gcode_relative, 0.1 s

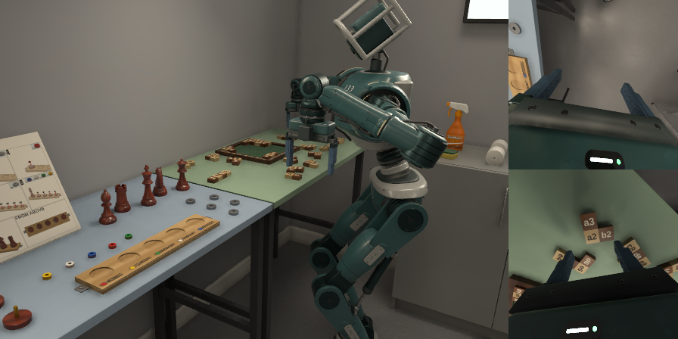R 258 -733 864, 0 1 -100, -96 -27 -1, 73. L 266 438 1013, 0 1 -100, -86 50 0, 110. Base. Camera 353 1590 1373, 5 -95 -31, -100 -6 2

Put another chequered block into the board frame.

T1 G91 G1 X-3.1 Y-4.0 Z-1.0 A-0.2 B-0.1 C-0.8 S73.4
